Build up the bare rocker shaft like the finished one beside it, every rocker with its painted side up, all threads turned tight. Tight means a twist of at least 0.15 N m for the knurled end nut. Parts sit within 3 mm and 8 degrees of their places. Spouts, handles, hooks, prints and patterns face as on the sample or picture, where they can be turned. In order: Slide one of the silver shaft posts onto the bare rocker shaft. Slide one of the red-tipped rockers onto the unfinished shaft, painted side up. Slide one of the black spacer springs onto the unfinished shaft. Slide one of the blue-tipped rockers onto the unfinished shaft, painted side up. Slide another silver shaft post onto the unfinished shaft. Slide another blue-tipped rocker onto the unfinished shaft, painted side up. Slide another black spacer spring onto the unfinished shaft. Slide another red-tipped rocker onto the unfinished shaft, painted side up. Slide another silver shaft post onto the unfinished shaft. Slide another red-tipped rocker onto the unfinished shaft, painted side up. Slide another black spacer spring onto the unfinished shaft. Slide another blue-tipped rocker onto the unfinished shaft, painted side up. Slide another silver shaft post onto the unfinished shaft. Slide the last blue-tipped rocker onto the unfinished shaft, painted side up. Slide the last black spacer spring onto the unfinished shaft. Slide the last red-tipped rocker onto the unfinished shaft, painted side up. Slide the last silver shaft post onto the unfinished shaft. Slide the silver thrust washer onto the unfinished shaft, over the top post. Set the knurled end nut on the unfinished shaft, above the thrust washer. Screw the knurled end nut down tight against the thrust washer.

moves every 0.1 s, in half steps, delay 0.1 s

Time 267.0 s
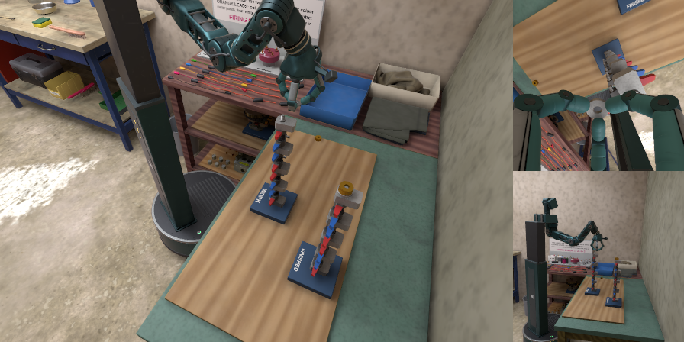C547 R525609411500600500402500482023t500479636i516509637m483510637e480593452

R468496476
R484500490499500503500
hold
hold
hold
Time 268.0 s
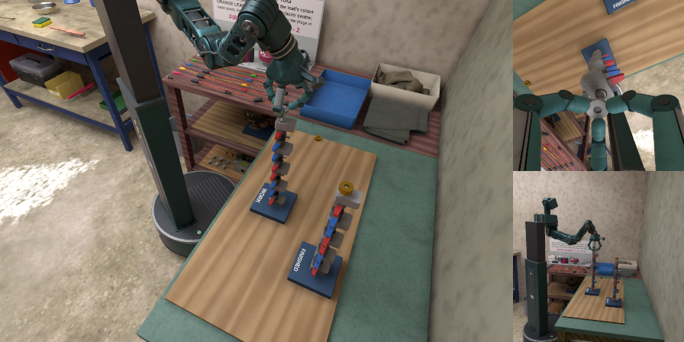C547 R518609404499600501402499483023t500479636i516509637m483510637e475590448

R498512496
R500508500
R501508502
R500510500
R500516500
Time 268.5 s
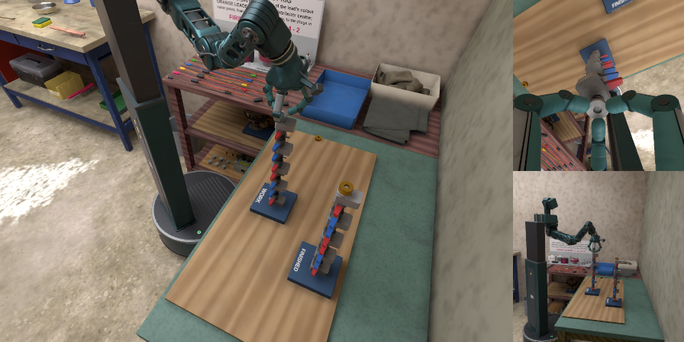C547 R518611403499600501402499483023t500479636i516509636m483510637e474590447

R500524500
hold
R501514502i496498500m506497496
hold
hold
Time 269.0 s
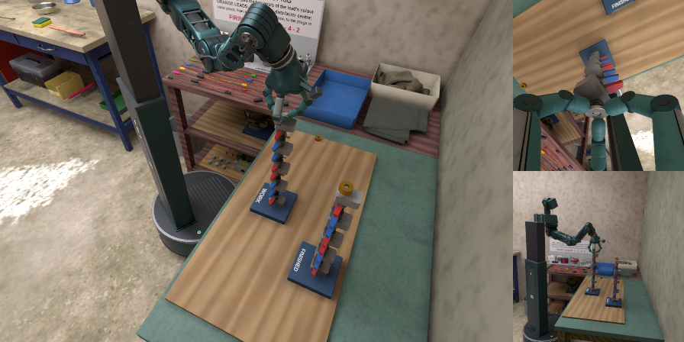C547 R518614403499600500402499483022t500479635i515509635m483510636e474592448

R499496503
R499484503
R499476503
R499472503
hold
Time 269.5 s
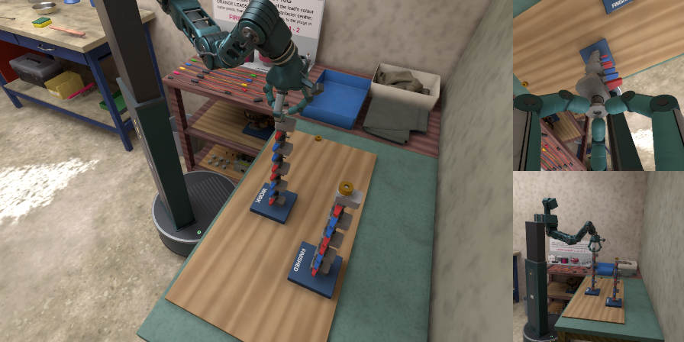C547 R518610403498600501402499483022t500479636i515509636m483510637e474590447

R500494500
hold
hold
R496492502
R492486502
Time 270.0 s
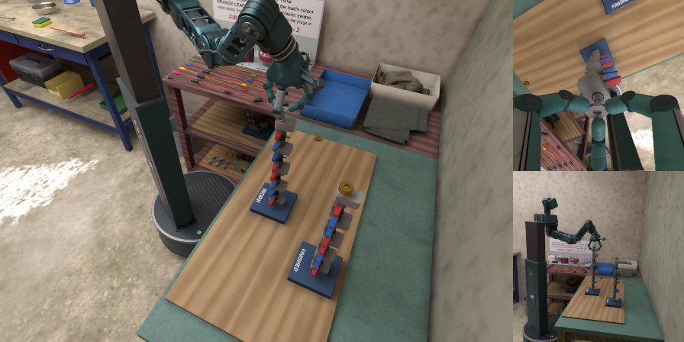C547 R518609403498600501402499483022t500479636i515509636m483510637e475588447

R487492502
R488506504
hold
R498504501
hold
